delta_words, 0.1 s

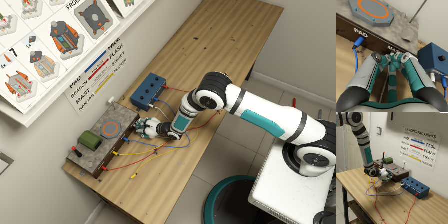R -198 1137 636, -79 48 38, 59 43 69, 5, tips 0 -9 145, 9 -3 145, 5 8 145, -6 12 147, -13 -6 146. Base. Camera 1190, -3 84 54, 100 4 0

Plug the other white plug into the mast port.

R left 7 up 3 away 5 tipleft 1 close 5t500505498i491503494m495493495r506488493l512505493 B500500500
